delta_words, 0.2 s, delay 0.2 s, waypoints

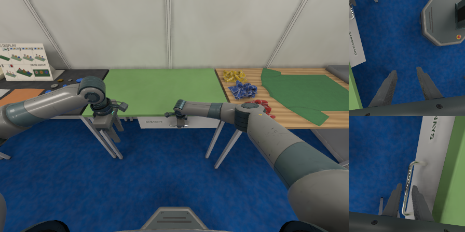R 38 756 581, 0 97 25, -2 -25 97, 26. L -262 514 341, 0 100 1, 1 1 -100, 51. Base. Head 0 48. Camera 1467, 0 75 67, 100 0 0

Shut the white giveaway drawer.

R right 3 up 51 near 19 tipaway 0 open 5 L near 1 tipaway 0 B501500500 E501500
